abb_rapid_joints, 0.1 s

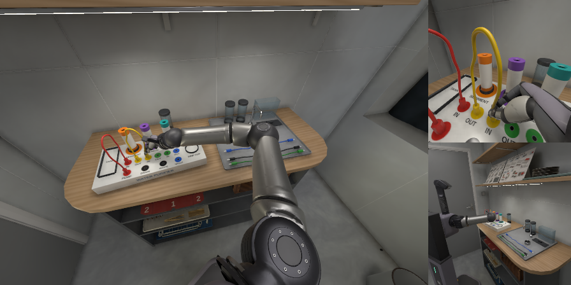R joints 96 57 75 100 -122 -32 103, 614 -120 944, 26 66 -70, 92 -39 -4, 0, tips 13 32 106, 15 45 106, 6 38 53, -8 36 46. Torso joints 731. Base. Head -43 45. Camera 110 -57 1407, 52 -48 -70, -68 -74 0
MoveAbsJ [95.8,57.0,75.3,99.9,-122.3,-31.9,103.2], vmax, fine, tool0;
g_MoveTo 0.0;
Set_thumb [13.3,32.1,105.5];
Set_index [14.9,44.8,106.1];
Set_middle [5.7,37.7,52.7];
Set_ring [-8.2,36.3,46.4];
Set_torso [731.4];
Set_base [0.0,0.0,0.0];
Set_head [-42.5,44.7];

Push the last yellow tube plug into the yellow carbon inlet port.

MoveAbsJ [94.9,56.6,75.0,99.3,-123.1,-31.4,103.6], vmax, fine, tool0;
Set_thumb [15.2,54.9,96.5];
Set_index [17.3,23.1,95.9];
Set_middle [5.7,37.7,52.6];
Set_ring [-8.2,36.3,46.3];
Set_base [0.1,0.0,0.0];
